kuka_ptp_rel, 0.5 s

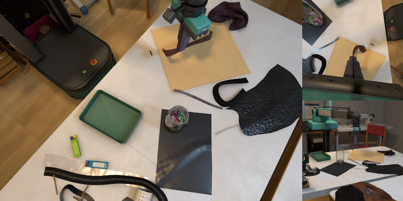R joints -9 92 259 0 -92 -57, 817 121 135, -1 -1 -100, -92 40 0, 2. Torso joints 596. Camera 965 -261 679, -20 26 -94, 81 59 0

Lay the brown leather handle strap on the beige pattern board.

PTP_REL {A1 -5.09, A2 -3.67, A3 52.0, A4 -0.21, A5 3.70, A6 -3.21}
GRIP(0.0)
